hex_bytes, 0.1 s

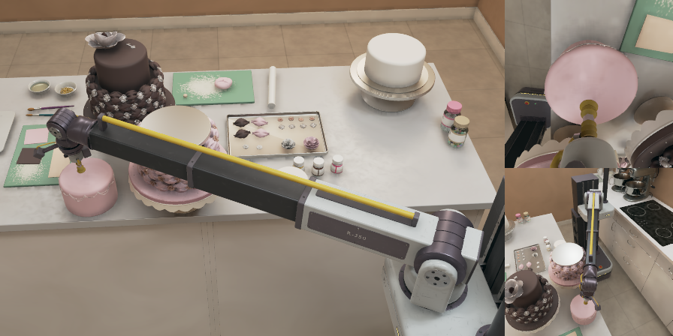R -499 1243 1294, 4 99 11, -48 -8 88, 0. Camera 1374, 0 69 72, 100 0 0

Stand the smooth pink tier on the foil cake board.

8017EF863800800800FFF
